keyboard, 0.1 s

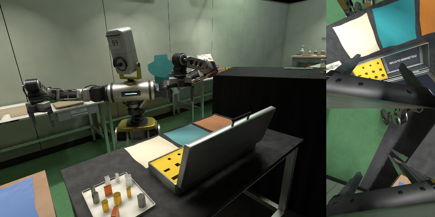R -658 355 941, 0 100 0, 97 0 -23, 110. L 78 275 982, 0 100 0, 100 0 7, 110. Base. Camera 557, -2 31 95, 100 6 0

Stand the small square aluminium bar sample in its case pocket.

B 0 0 0.4
